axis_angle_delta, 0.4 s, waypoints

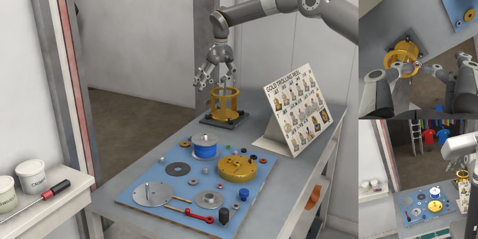R 797 -178 1022, 8 -6 -100, 60 80 0, 14, tips 0 -22 158, 30 97 176, 0 16 160, -30 97 176. Base. Camera 105 1147 1522, 52 -75 -41, -83 -55 -4

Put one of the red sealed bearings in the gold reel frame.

position: 1.7 -8.6 2.1; rotation: -0.17 0.00 -0.98 1.3; gripper: 0.0; thumb: 0.0 0.4 -0.2; index: 0.0 0.0 0.0; middle: 0.0 -0.6 -0.3; ring: 0.0 0.0 0.0
base: 0.0 0.0 0.0
